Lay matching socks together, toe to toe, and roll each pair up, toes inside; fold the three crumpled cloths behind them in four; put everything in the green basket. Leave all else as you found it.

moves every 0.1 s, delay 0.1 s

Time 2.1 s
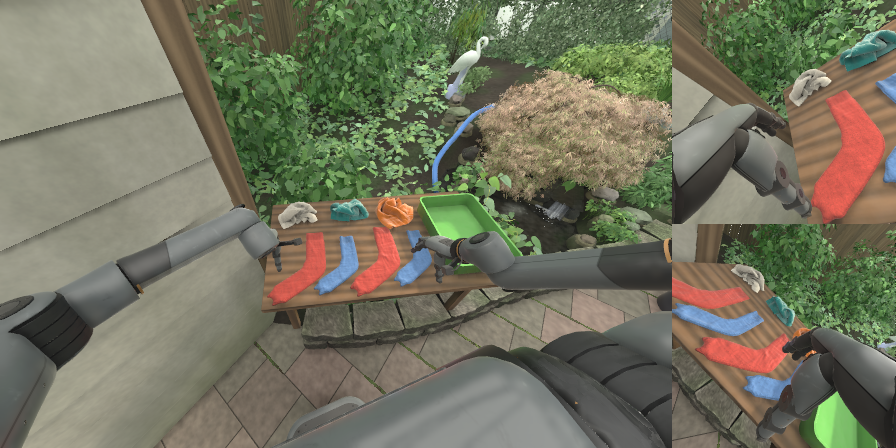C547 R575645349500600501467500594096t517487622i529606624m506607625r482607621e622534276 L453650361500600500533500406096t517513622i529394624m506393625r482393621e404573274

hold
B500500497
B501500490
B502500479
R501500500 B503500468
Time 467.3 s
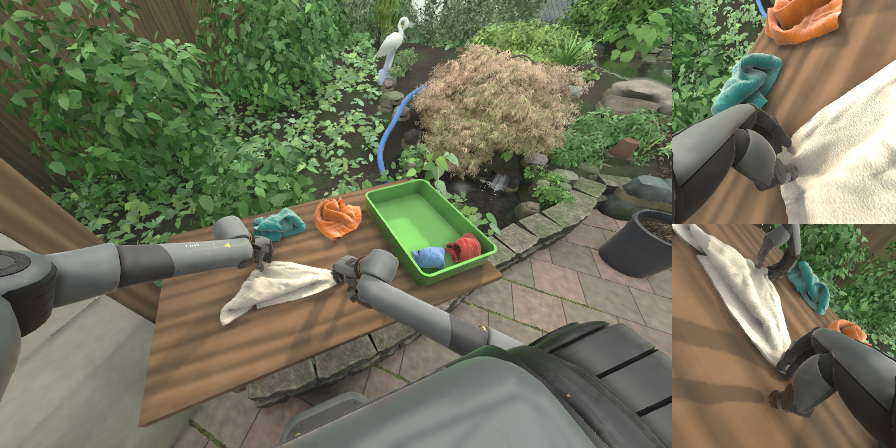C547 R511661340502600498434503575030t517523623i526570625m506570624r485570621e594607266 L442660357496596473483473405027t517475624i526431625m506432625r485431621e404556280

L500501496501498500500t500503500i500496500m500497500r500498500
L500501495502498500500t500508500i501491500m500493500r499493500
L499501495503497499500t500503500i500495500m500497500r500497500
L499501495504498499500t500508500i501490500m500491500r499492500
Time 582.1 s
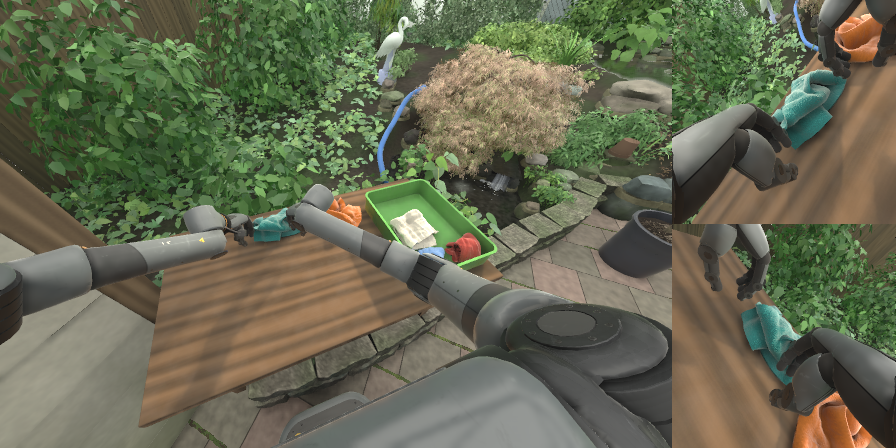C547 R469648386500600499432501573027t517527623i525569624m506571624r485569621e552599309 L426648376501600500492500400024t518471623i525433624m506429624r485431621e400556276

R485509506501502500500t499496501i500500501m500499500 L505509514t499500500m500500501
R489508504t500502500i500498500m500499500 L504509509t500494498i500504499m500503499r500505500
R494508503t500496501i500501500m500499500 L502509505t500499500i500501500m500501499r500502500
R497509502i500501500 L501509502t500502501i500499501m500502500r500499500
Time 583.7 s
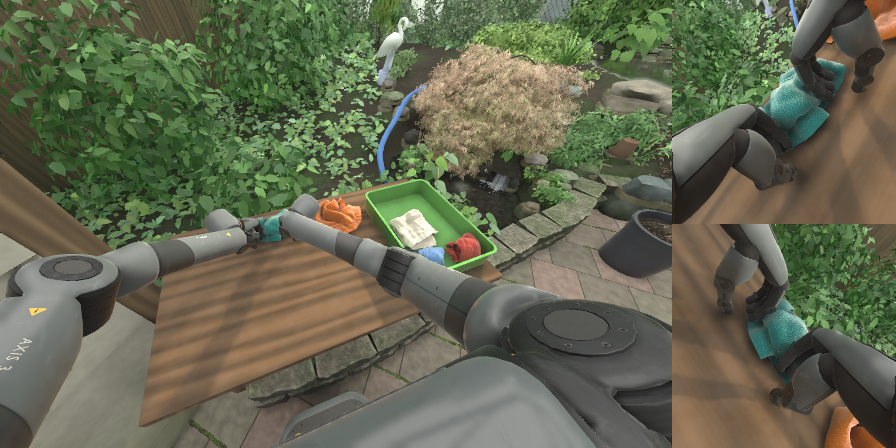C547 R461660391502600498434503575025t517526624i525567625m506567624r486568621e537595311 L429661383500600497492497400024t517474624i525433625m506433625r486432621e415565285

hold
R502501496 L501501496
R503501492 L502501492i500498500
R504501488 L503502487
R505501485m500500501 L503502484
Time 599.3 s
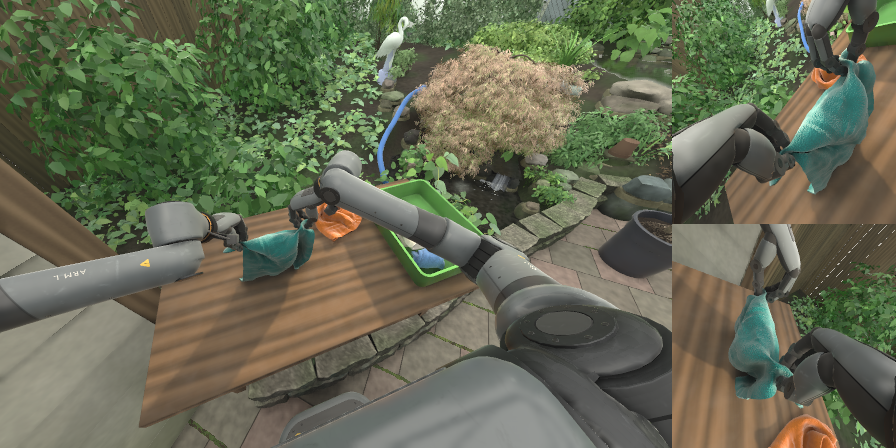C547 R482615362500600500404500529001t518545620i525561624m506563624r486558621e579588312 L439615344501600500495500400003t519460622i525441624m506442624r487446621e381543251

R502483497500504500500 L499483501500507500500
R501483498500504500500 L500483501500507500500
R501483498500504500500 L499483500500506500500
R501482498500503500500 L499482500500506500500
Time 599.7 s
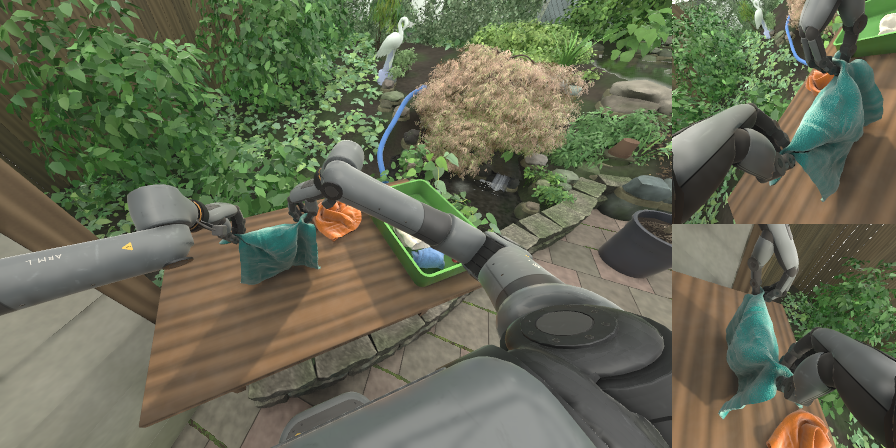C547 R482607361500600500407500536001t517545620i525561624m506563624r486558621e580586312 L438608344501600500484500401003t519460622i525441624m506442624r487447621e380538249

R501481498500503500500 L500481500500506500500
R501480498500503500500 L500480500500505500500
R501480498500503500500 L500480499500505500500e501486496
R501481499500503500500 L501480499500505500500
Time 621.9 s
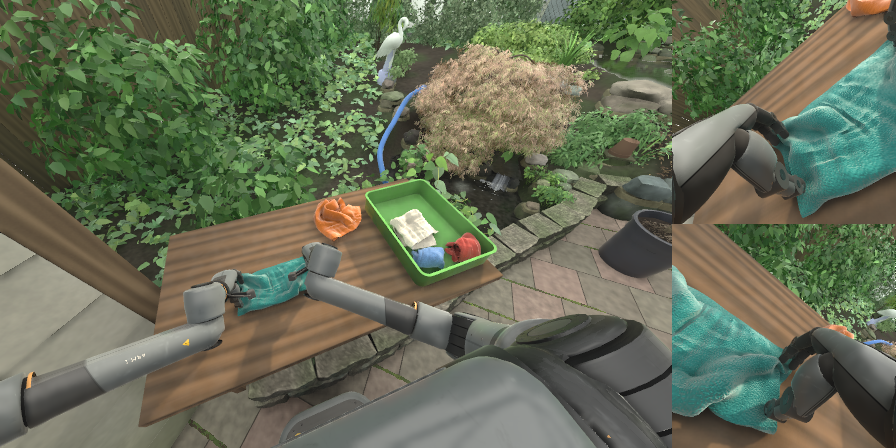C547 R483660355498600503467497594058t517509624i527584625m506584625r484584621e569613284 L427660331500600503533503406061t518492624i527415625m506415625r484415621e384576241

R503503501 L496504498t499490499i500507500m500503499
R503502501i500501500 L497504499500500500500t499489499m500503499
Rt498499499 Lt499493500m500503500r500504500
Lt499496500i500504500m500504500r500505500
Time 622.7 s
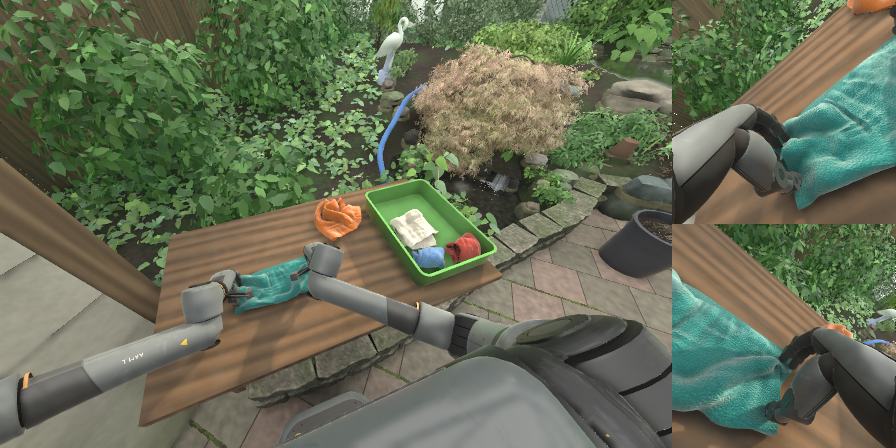C547 R485660355499600503467497594060t516508623i527585624m506585625r484584621e570613283 L426660331500600502533502406047t517485624i526422625m506422624r485427621e383575241

Rt500500501 Lt499499500r500502500
Rm500499500 L499503499
R501498500 L499499499
R501493500499500499500 L499495499499500500500e497492501
R501489500498500499500 L499490499t500502500i500499500m500499501r500497500
R500485500m500501500 L499485500499500500500t500505500i500495500m500495501r499491500
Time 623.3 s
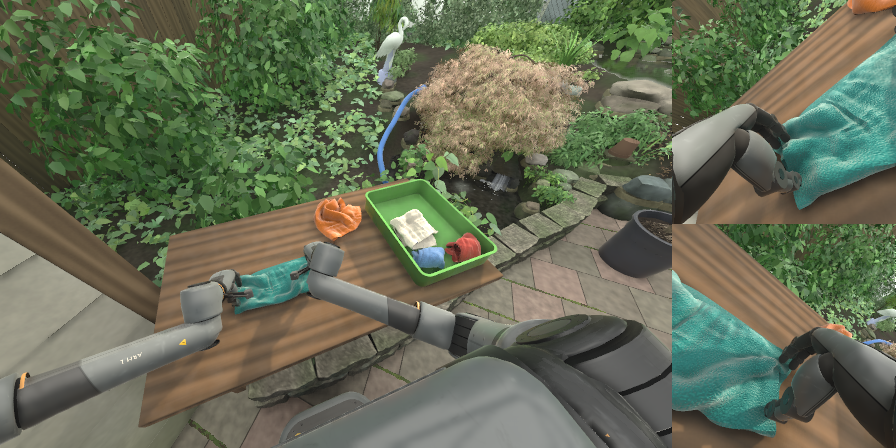C547 R485659355499600502467498594059t516508624i527584625m506584625r484584621e571613283 L426659330500600501533501406046t517485624i526423625m506422624r485428621e383574241

R501485500 L500484499t500507500i501492500m500493500r499487500
R500486499499500500500t501499500i500502500r500502500e502496506 L500484499499501500500t500502500i500497500m500498500r499493500
R499488499499498499500m500501500 L498485498499502500500t500504500i500496500m500496500r499494500
R497489498500494499500m500502500r500502500 L497485497500503500500t500502500
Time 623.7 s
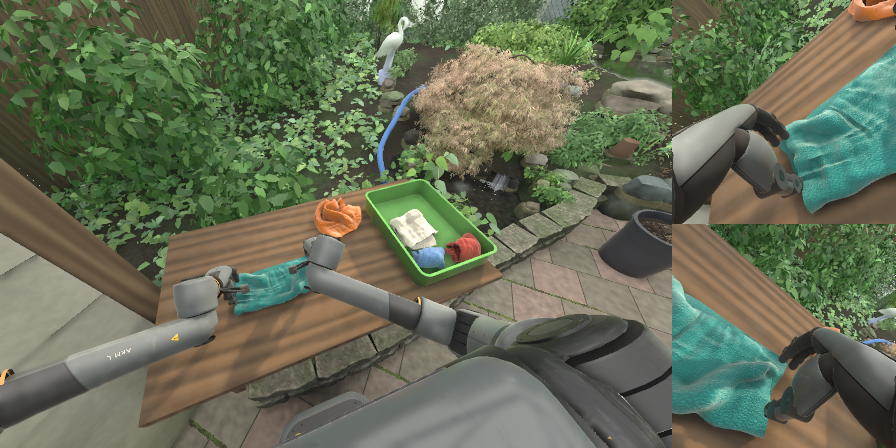C547 R485653355499600500467500594060t516508624i527584625m506585625r484585621e571612285 L426653330500600500533500406057t517490624i527417625m506417625r484417621e381570241

R495490497500490500500t500499500 L494484495500505500500t500504500i500496500m500496500r500496500
R493489495500487501500t500498500i500502500m500502500r500502500 L492484493500507500500t500502500i500498500
R493490495500484500500 L490485491500509499500t500502500i500498500m500498500r500498500
R492491495500483500500t500498500m500502500r500502500 L489486491500510500500t500502500i500498500m500498500r500498500
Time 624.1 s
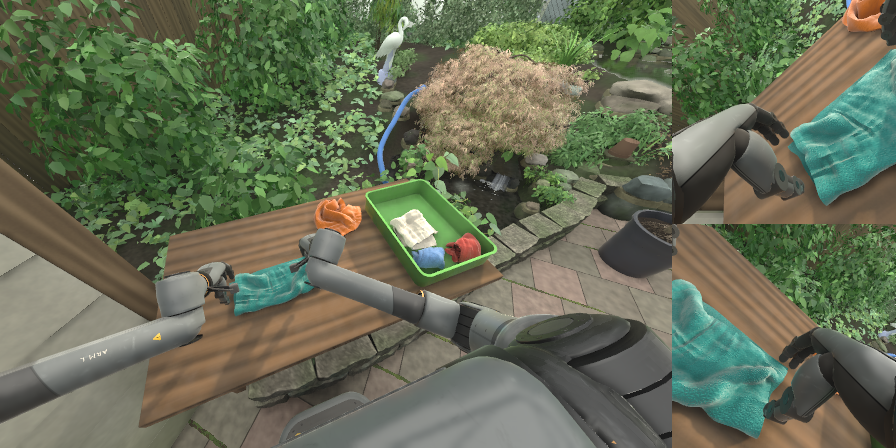C547 R483648353500600500454500589063t517507624i527586625m506587625r484587621e573610288 L424646328500600500526500403063t517493624i527414625m506414625r484414621e379564237

R491493495500482500500 L488487491500509500500
R490494494500482500500t500498500i500502500m500502500r500502500 L488489490500509500500t500502500i500498500m500498500r500498500
R490495494500482500500r500501500 L488490490500510500500t500502500
R490496494499482500500t500498500r500501500 L488491490499510500500t500502500i500498500m500498500r500498500
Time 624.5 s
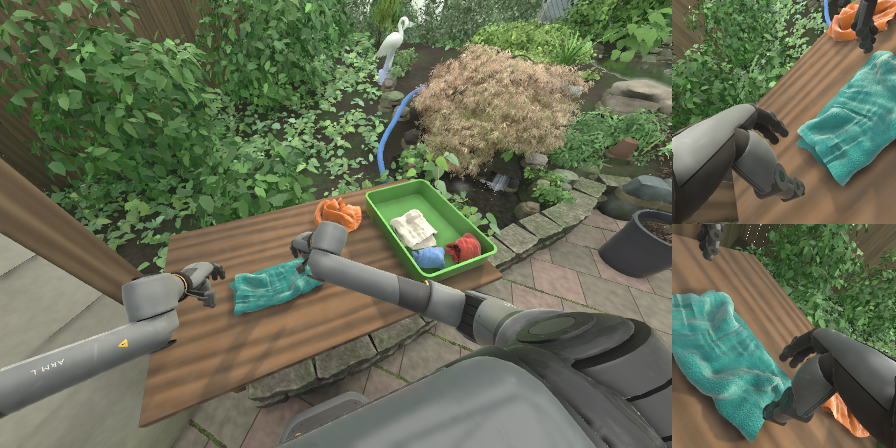C547 R479645351500600500432500574066t517505624i527588625m506589625r484589621e576607293 L419641323500600500512500401066t517494624i527412625m506412625r484412621e376555229

R490497494499482500500m500501500r500501500 L488493490499509500500i500499500
R490498494500482501500i500501499 L489495491500508500500
R490500495500482501500r500501500 L489496491500508500500
R490502495500483500500t500499500i500501500m500501500r500501500 L488497490500507500500
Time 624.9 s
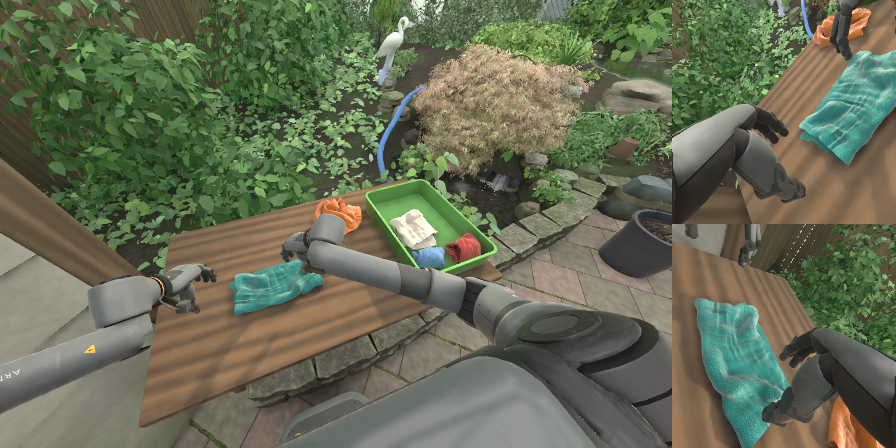C547 R474643348500600500415500552069t517504624i527589625m506590625r484590621e576603298 L413638319500600500498500400069t516496624i527410625m506410625r484410621e375548224

R489502494500483500500i500501500 L488498490500507500500
R488502494500482500500i500501500m500501500r500501500 L488498490500507499500
R488503494500482500500t500499500 L488498491500507499500
R488504494499482500500i500501500m500501500r500501500 L488499490500507500500
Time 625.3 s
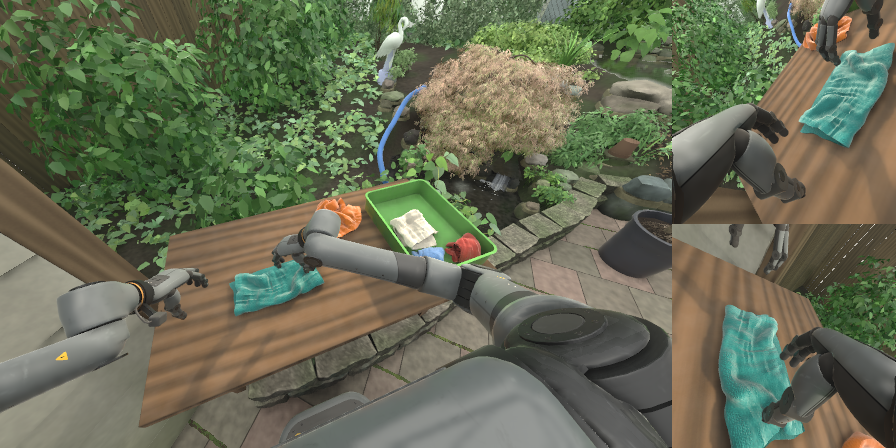C547 R470644346500600500404500528071t517503624i528591625m506591624r483591621e574599304 L408636315501600500487500401070t516496624i527410625m506410625r484410621e375543219

R488504494499482501500 L488499490500507500500
R488504493500482501500t500499500i500501500m500501500r500501500 L489498490500507500500
R489504493500483500500 L489499490499507500500
R489503495500484500500t500499500i500501500m500501500r500501500 L490499491499506500500
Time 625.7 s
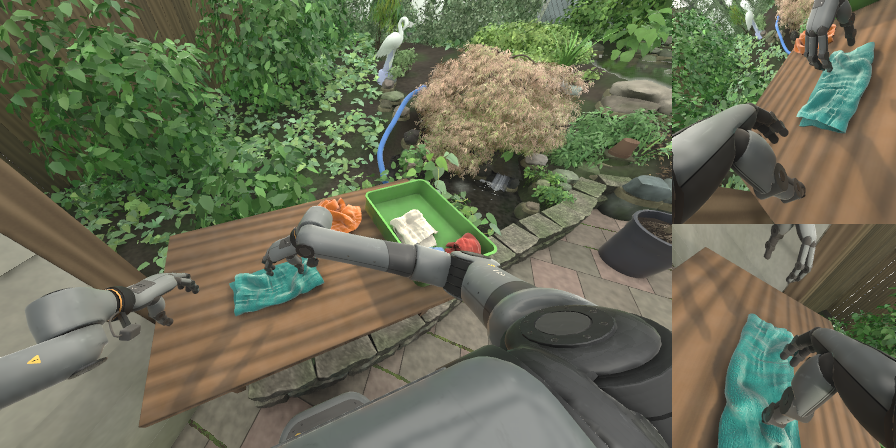C547 R464646343500600500400500500073t517502624i528592625m506592624r483592621e570595309 L403636311501600500476501403070t516496624i527410625m506410625r484410621e376538216

R490503496500486500500 L491499492500506500500
R491503496500487500500t500499500m500501500r500501500 L492499493500505500500
R493503496500489500500 L493499494500504501500
R495502497500492500500 L495499495500503501500
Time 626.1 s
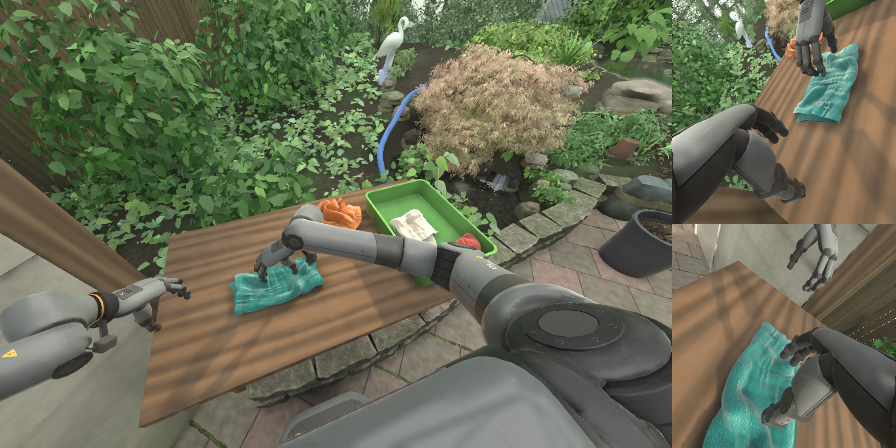C547 R460648341500600500402500478074t517501624i528592625m506592624r483592621e563593313 L399635307501600500468500405070t516496624i527410625m506410625r484410621e377534214

R497501497500496500500 L498499497500502500500
hold
hold
R500500501 L500500500
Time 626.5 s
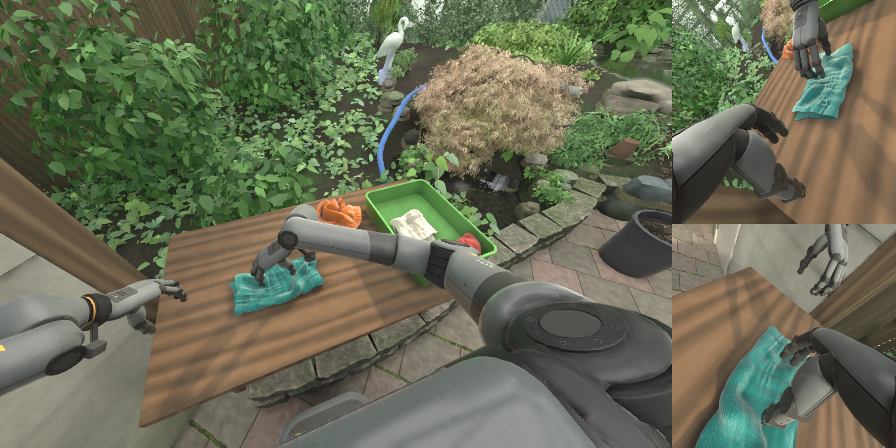C547 R458648340500600500404500471075t516501624i528592625m506593624r483593621e561593314 L397635306501600500465500406070t516496624i527410625m506410625r484410621e377533214

R499504501500499500500
R497507501
R495510501500498501500
R494512501500498501500
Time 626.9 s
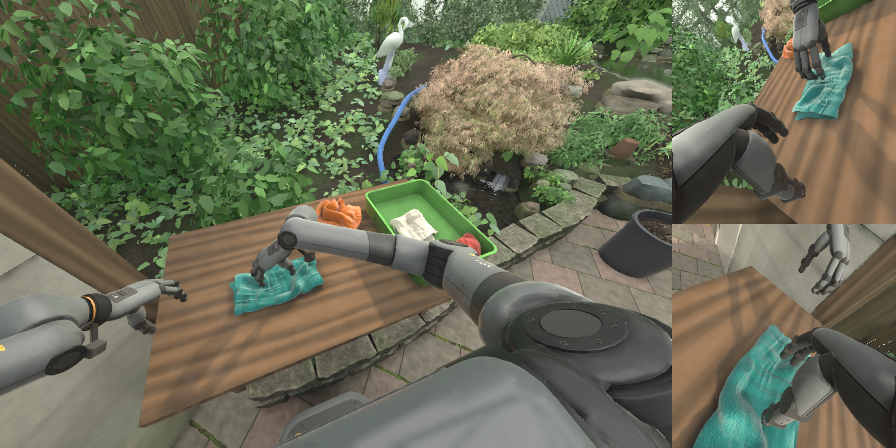C547 R458650340500600500405500470075t516501624i528592625m506593624r483593621e560593314 L397635306501600500465500406070t516496624i527410625m506410625r484410621e377533214

R495512501
R497511501500499501500
R499510500
R500509500
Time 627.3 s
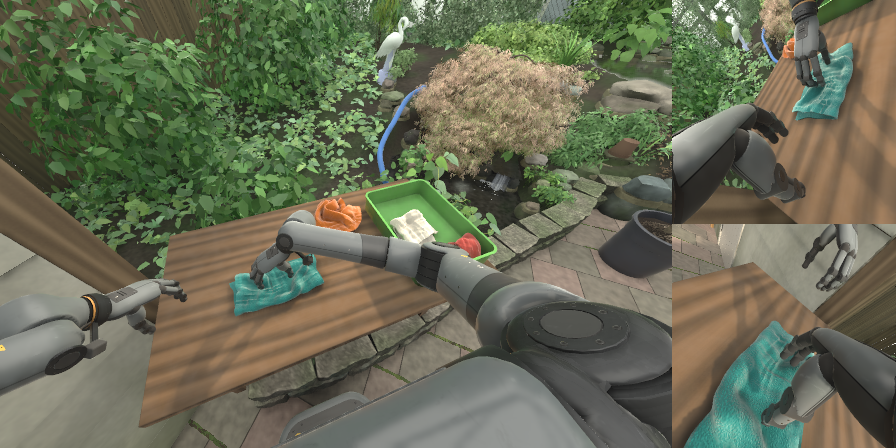C547 R455655341499600500405499467075t516501624i528592625m506593624r483593621e557594313 L397635306501600500465500406070t516496624i527410625m506410625r484410621e377533214

R500507500
R500507500
R500506500
R500505500
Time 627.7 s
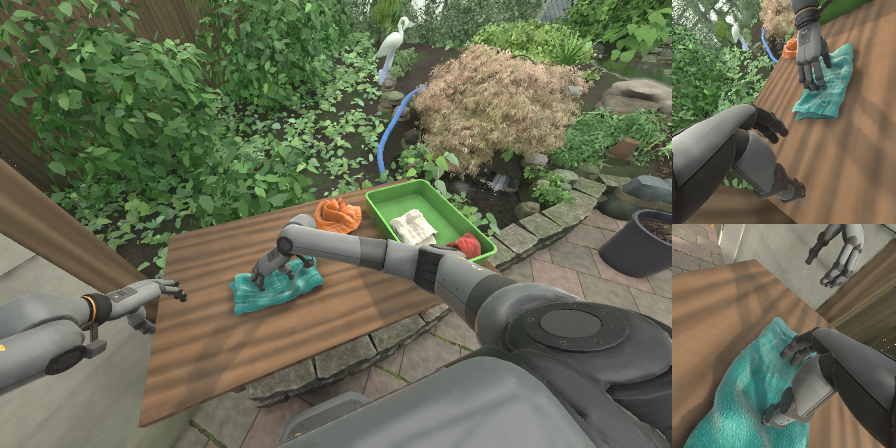C547 R455659341499600500406499467075t516501624i528592625m506593624r483593621e556595312 L397635306501600500465500406070t516496624i527410625m506410625r484410621e377533214

R500504500
R500503500
hold
R501502500
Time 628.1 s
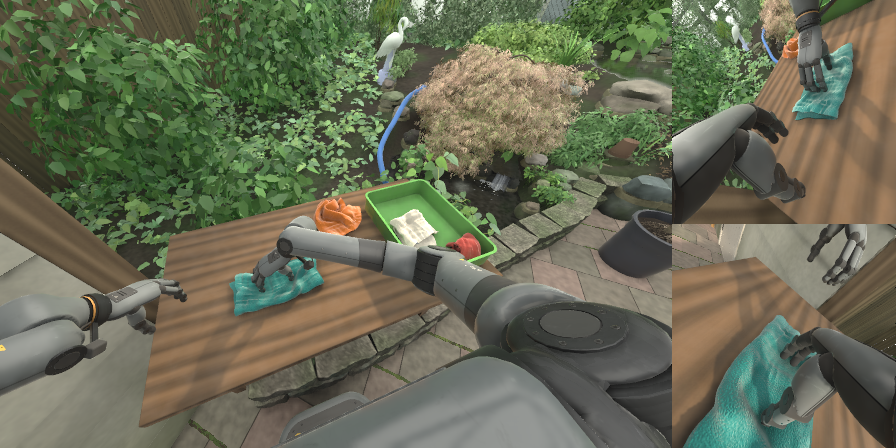C547 R455660341498600500406498467076t517500624i528592625m506593624r483593621e555595312 L397635306501600500465500406070t516496624i527410625m506410625r484410621e377533214

Rt500499500i500499500r500497500
Rt501509501i500494501m500497500r501494500
Rt501520500i499488501m500494500
Rt501528499i499485500m500492500
R500502500t501524498i499487499m500492500r500497500
Rt501518496i499487498m500489499r501493500
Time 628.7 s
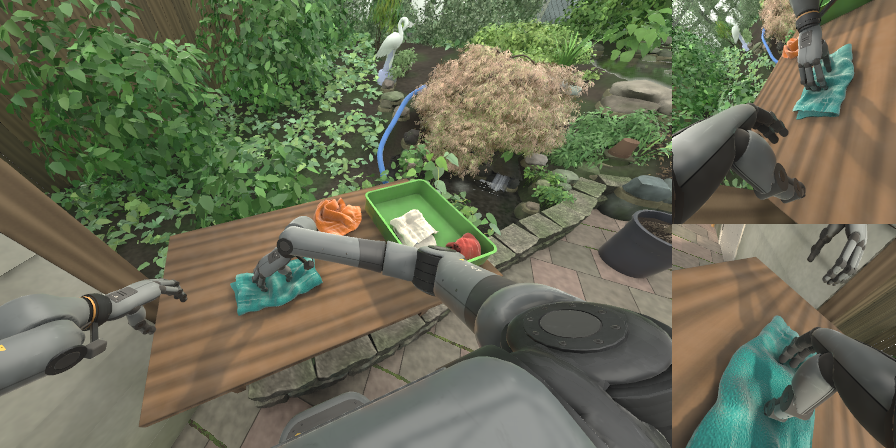C547 R455660341498600500406499467054t517514624i527583625m506588624r484587621e555595312 L397635306501600500465500406070t516496624i527410625m506410625r484410621e377533214

Rt501507498i500493499m500493499
Rt500494500i500502500m500499500r500498500
Rt499485502i501507501r500500499
R501501500499500500500t499481502i501511501m500505501r500503500
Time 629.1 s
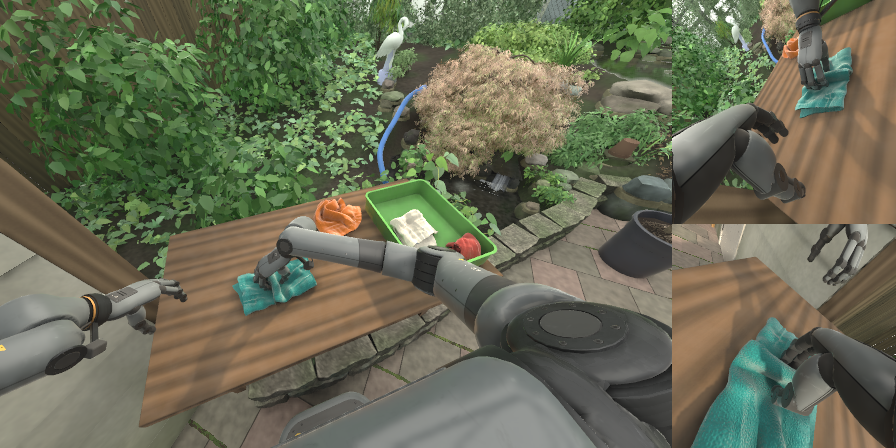C547 R455660341498600500406498467031t518529622i526573624m506579624r484581621e555596312 L397635306501600500465500406070t516496624i527410625m506410625r484410621e377533214

Rt499486501i501506500m500500501r500499500
Rt500488500i500505500m500501501r500501500
R501502500500500500500t500495500i500500499m500497500r500497500
Ri500499500r500498500
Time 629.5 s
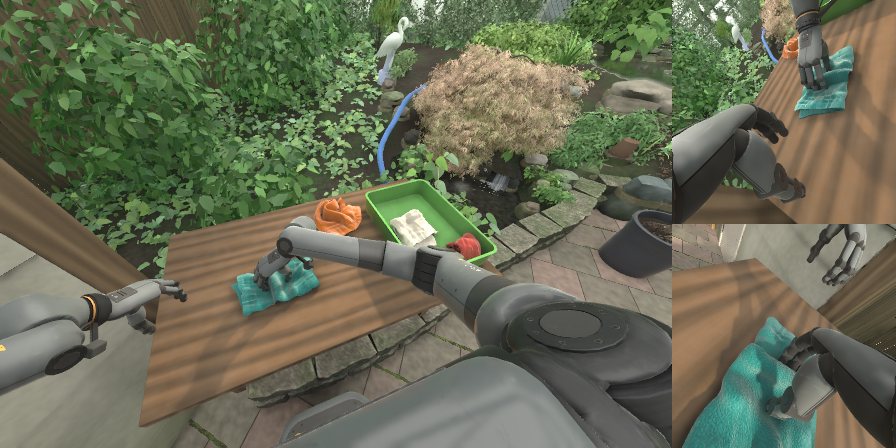C547 R455660341498600499406498467053t517512624i527582625m506582625r484582621e555595312 L397635306501600500465500406070t516496624i527410625m506410625r484410621e377533214

Rt500501500i500500501m500499500r500495500
Rt501512499i500495500m500498499r500495500
R502502501499500501500t501522497i499489499m500495499
Rt502529495i499485498m500492499
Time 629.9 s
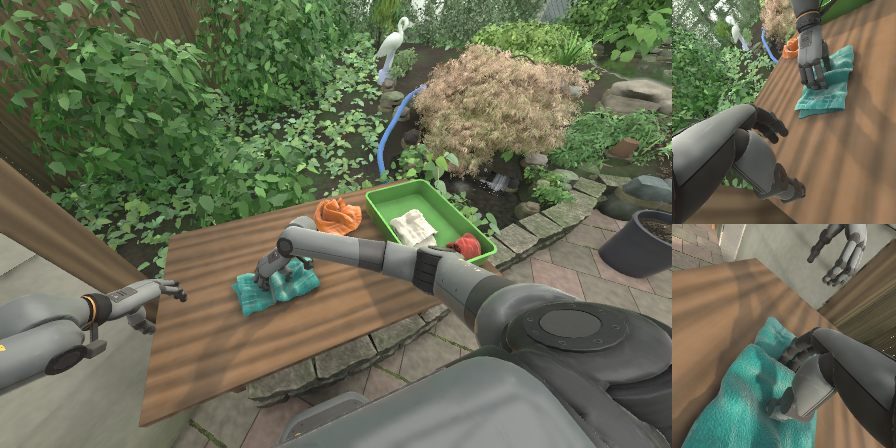C547 R455660341498600499406498467049t517515623i527580625m506580624r485577621e555596312 L397635306501600500465500406070t516496624i527410625m506410625r484410621e377533214

Rt502524495i499486498m500491499r500496500
Rt501517496i499488498m500490499r501493500
Ri499491498m500491499r501492500
Rt500502500i500495499r501492500
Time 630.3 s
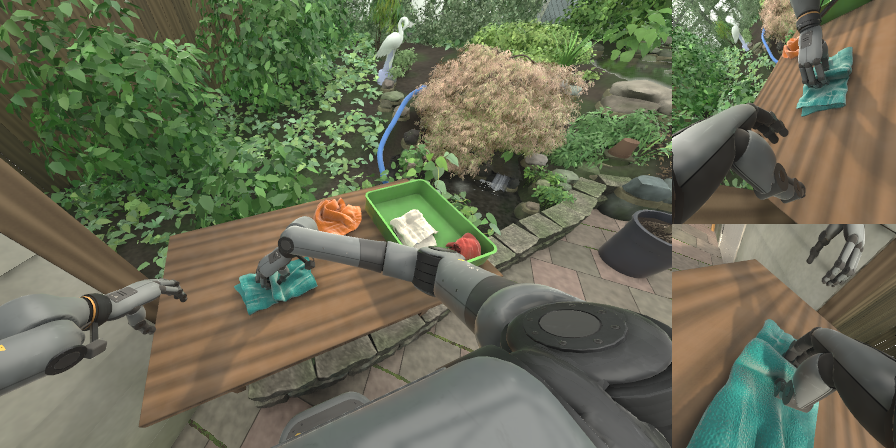C547 R455660341497600499406497467011t518540619i525566623m506570623r485572621e555596312 L397635306501600500465500406070t516496624i527410625m506410625r484410621e377533214

R501501500500500501500t500500501m500495500r501494500
Rt499497501i500497500m500497500r500495500
Rt500500501i500496500m500497500
Rt500500501m500497500r500497500
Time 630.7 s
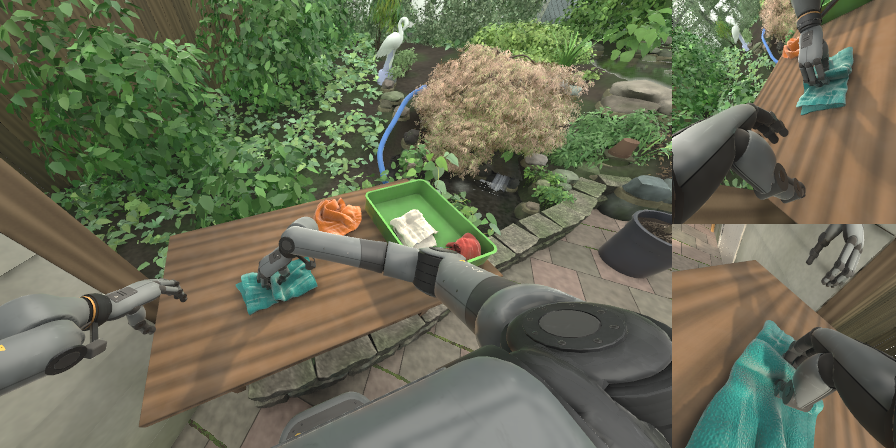C547 R455660341496600499406496467011t518537620i525564623m506566624r486564621e556596311 L397635306501600500465500406070t516496624i527410625m506410625r484410621e377533214

Rt500507498i499493498m500495499
Rt501510497i499491498m500494499r500497500
Rt500507498i499493499m500495499r500497500
Rt500503499i500495499m500497499
Rt500501500i500496499r500497500
Rt499499501i500498500m500498500
Rt499498501i500499500m500499500
hold
Rt500504499i500496499m500497499r500498500
Rt500507498i500495498
Rt501514495i499491497m500494498
Rt502519493i499487496m500493498
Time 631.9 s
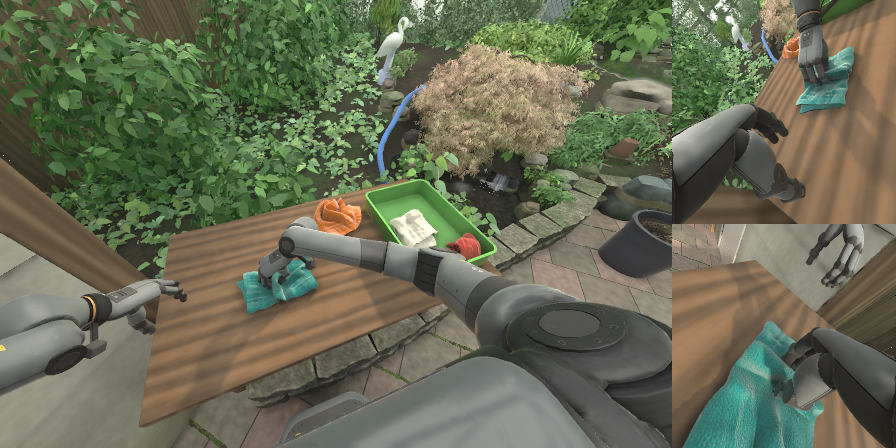C547 R455660341496600499406496467008t518538622i525562624m506562624r486558622e556596312 L397635306501600500465500406070t516496624i527410625m506410625r484410621e377533214

Rt502519493
Rm500493498
Rt502519492i499487495m500492497r500498499
Ri499486495
hold
Rt502519492
hold
Rt502520492r500498500
R500500500
R500499500500500499500
R500496500500500498500m500492497
R500493500501500498500
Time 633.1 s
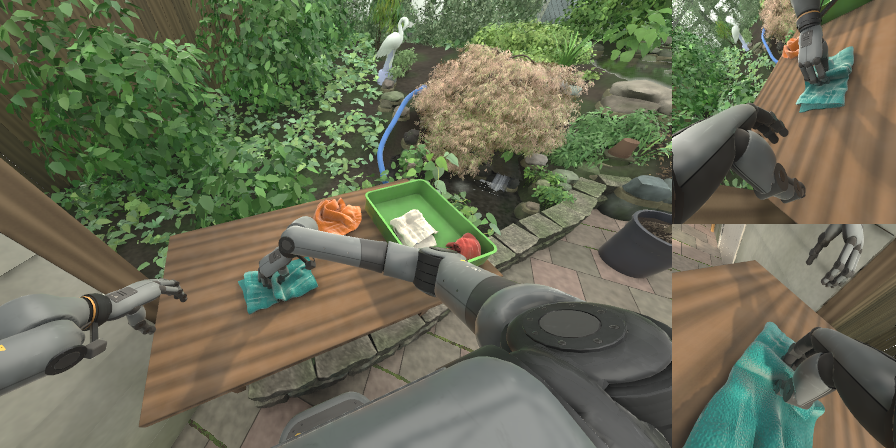C547 R455660341496600499406496467006t518539622i525561624m506561624r487557621e556596312 L397635306501600500465500406070t516496624i527410625m506410625r484410621e377533214

R500491500501500498500 L500500500
R499490500501500498500m500492497
R499489500i499486495
R500488500
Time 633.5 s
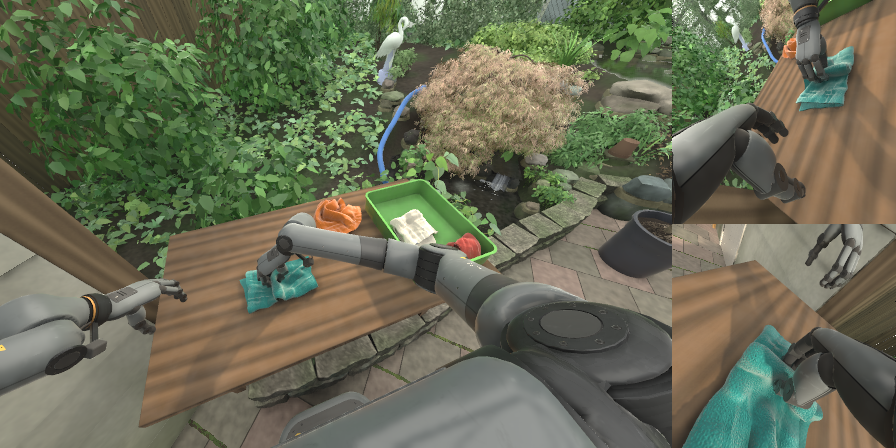C547 R455657341500600500406500467006t517539622i525561624m506561624r487556621e556594313 L397635306501600500465500406070t516496624i527410625m506410625r484410621e377533214

R500487500m500492497
R500486500
R500485500r500499500
R500485500
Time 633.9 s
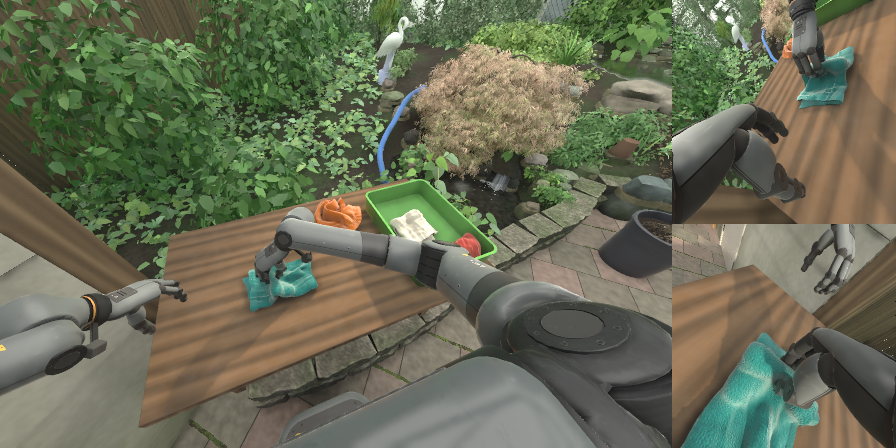C547 R455651341500600500406500467006t517539622i525561624m506561624r487556621e557593314 L397635306501600500465500406070t516496624i527410625m506410625r484410621e377533214

R500485500e503493506
R500486500 Le500497502
R500488500
R500491499
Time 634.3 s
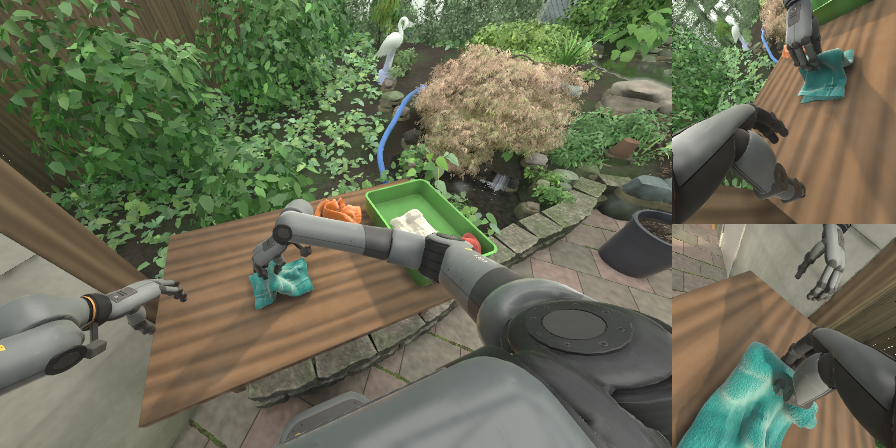C547 R455645341500600500406500467006t517538622i525561624m506561624r487556621e558590316 L397635306501600500465500406070t516496624i527410625m506410625r484410621e377532214

R501495500
R500497500
hold
Ri499486495
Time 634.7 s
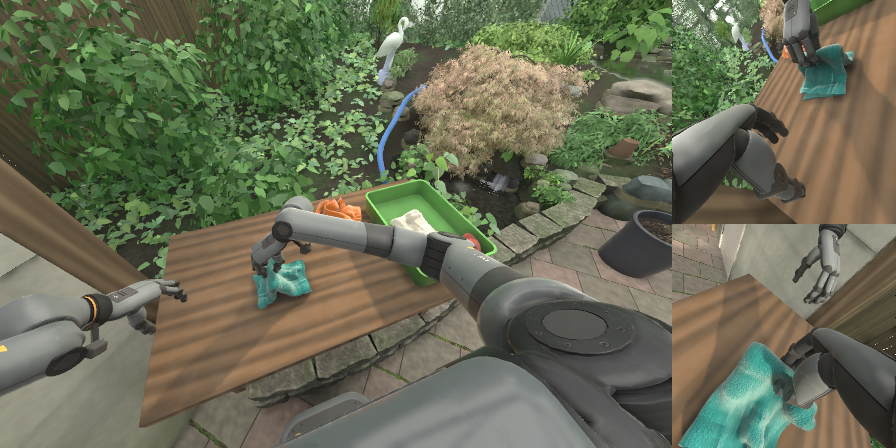C547 R455642341500600500406500467006t517538622i525561624m506561624r487556621e559590316 L397635306501600500465500406070t516496624i527410625m506410625r484410621e377532214

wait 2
R500496500t502521491
R501492500499500501500
R501488500
R501486500499500502500
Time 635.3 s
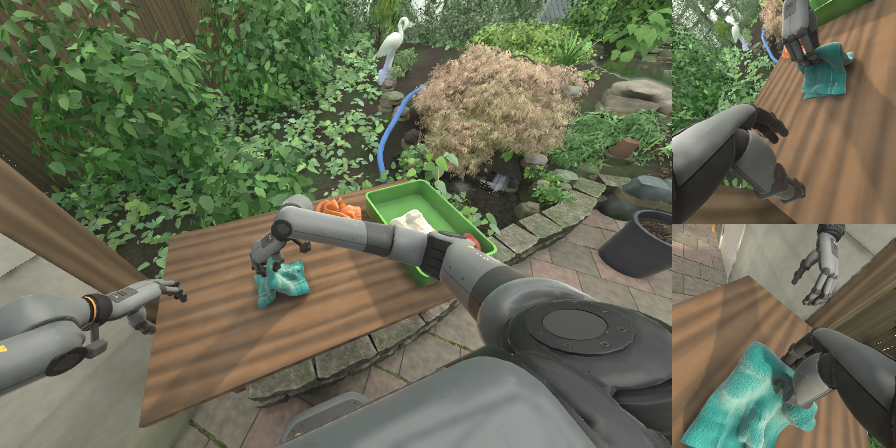C547 R455640341499600500406499467006t517539622i525561624m506561624r487556621e559589316 L397635306501600500465500406070t516496624i527410625m506410625r484410621e377532214

R500484500
R500484500499500502500
R500483500499500503500
R501484500499500503500
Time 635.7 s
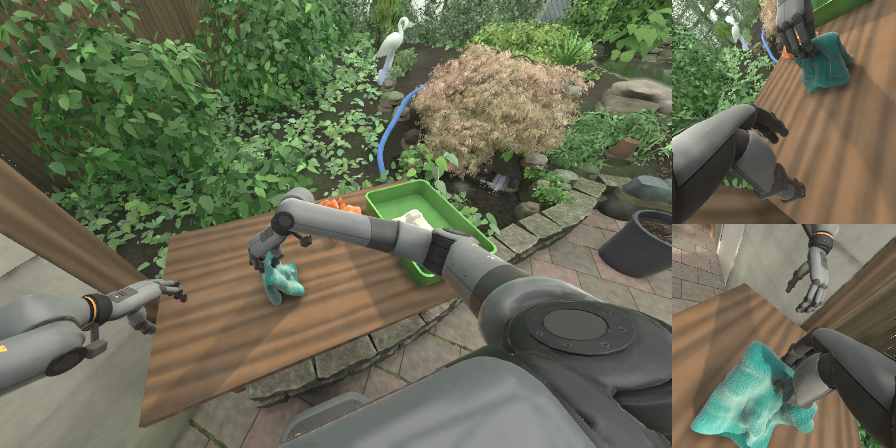C547 R455634341496600498406496467006t517539622i525561624m506561624r487556621e560588317 L397635306501600500465500406070t516496624i527410625m506410625r484410621e377532214

R502485500499500503500i499485495
R502485501499500504500
R501485501498501505500m500491497
R502485501498502505500r500499500
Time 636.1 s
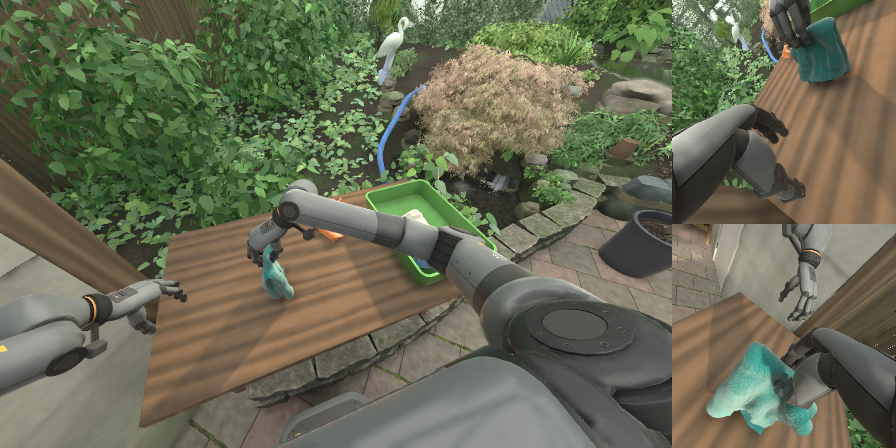C547 R456627341491600497406491467006t517539622i525561625m506561624r487556621e563587317 L397635306501600500465500406070t516496624i527410625m506410625r484410621e377532214

R503486502498502505500
R503487502498501505500
R502489501498501504500r500499499
R501491501499501503500
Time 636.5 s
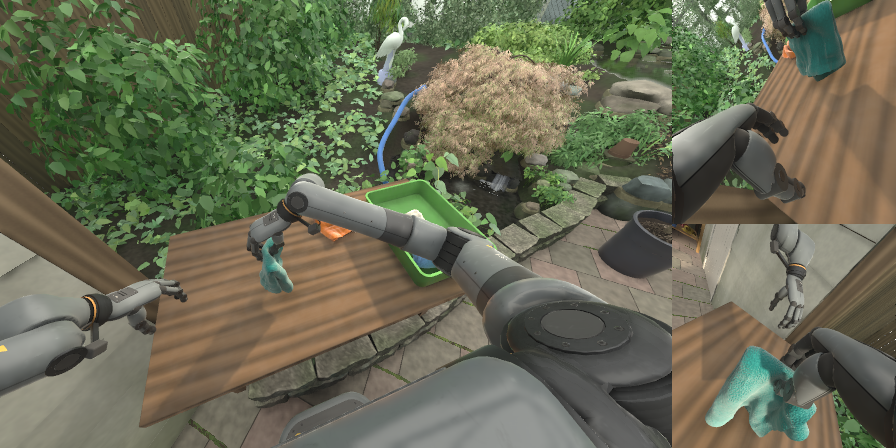C547 R456621342483598495406482470006t517539622i525561625m506561625r487555622e566587317 L397635306501600500465500406070t516496624i527410625m506410625r484410621e377532214

R501495500
R500498500500500501500r500499500
hold
hold
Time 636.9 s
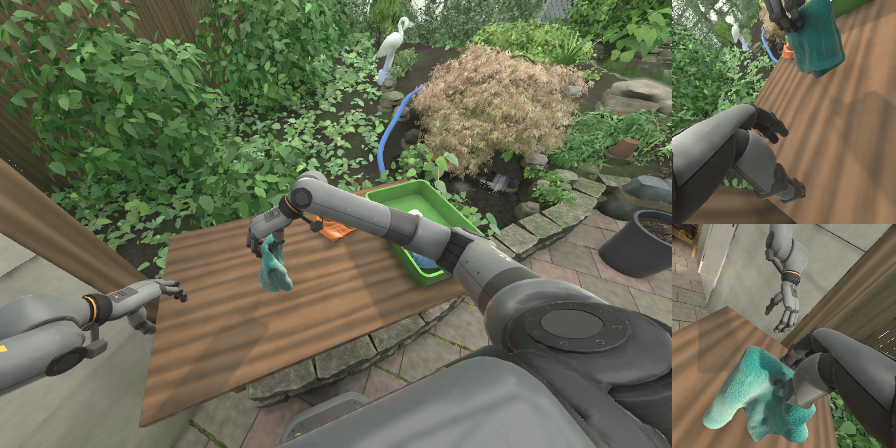C547 R457619342480598494407479471006t517539622i525561625m506561625r487555621e567587316 L397635306501600500465500406070t516496624i527410625m506410625r484410621e377532214

hold
hold
hold
hold
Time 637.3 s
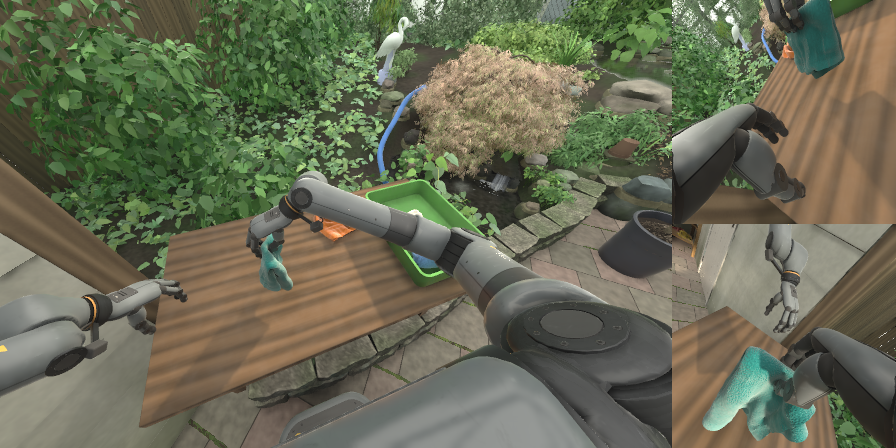C547 R456619342480598494407479471006t517539622i525561625m506561625r487555621e567588316 L397635306501600500465500406070t516496624i527410625m506410625r484410621e377532214

hold
hold
hold
hold
